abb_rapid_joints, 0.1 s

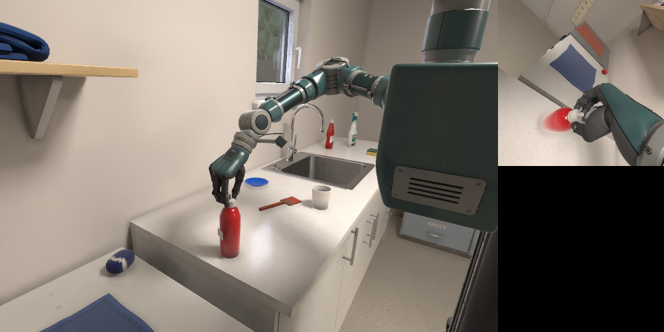R joints 105 34 -121 110 107 -29 -27, 465 34 1076, 10 0 -100, 3 100 0, 17, tips 15 26 123, 25 60 125, 6 54 124, -10 42 56, -22 42 51. Torso joints 835. Camera 40 545 1375, 55 -78 -29, -81 -58 3
MoveAbsJ [105.5,33.5,-120.6,109.7,107.1,-28.7,-26.8], vmax, fine, tool0;
g_MoveTo 16.8;
Set_thumb [15.0,25.6,123.5];
Set_index [24.5,60.5,125.3];
Set_middle [5.6,54.3,124.2];
Set_ring [-10.5,42.3,56.0];
Set_little [-22.0,41.7,50.6];
Set_torso [834.9];

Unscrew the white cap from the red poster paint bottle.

MoveAbsJ [97.0,34.8,-111.2,104.4,116.0,-40.1,-49.5], vmax, fine, tool0;
g_MoveTo 1.9;
Set_thumb [17.2,51.8,114.9];
Set_index [21.8,48.1,120.8];
Set_middle [5.4,43.2,118.6];
Set_ring [-10.7,42.5,55.8];
Set_little [-21.6,41.7,50.5];
